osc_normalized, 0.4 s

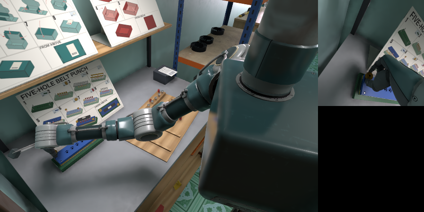R 678 -49 70, 2 -1 -100, 83 -56 2, 10, tips 15 28 124, 16 62 125, 7 45 63, -10 42 56, -22 41 51. Base. Camera 141 264 736, 20 -73 -66, -96 -29 3

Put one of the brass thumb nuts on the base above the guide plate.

[-0.002, -0.002, 0.000, 0.004, -0.010, -0.071, 0.74, -0.016, -0.106, 0.025, -0.014, 0.099, 0.032, 0.000, 0.000, 0.000, 0.001, -0.007, 0.000, 0.000, 0.000, 0.000, 0.000, 0.000, 0.000]
